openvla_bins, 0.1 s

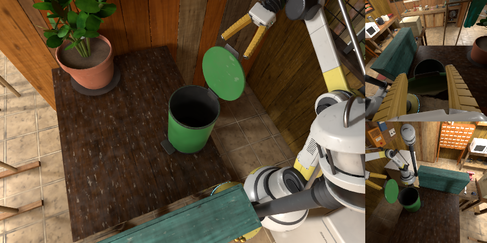R 196 -282 785, -65 70 30, -62 -71 34, 98. Camera 1157, 7 -48 -88

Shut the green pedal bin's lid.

125 132 129 128 128 128 225
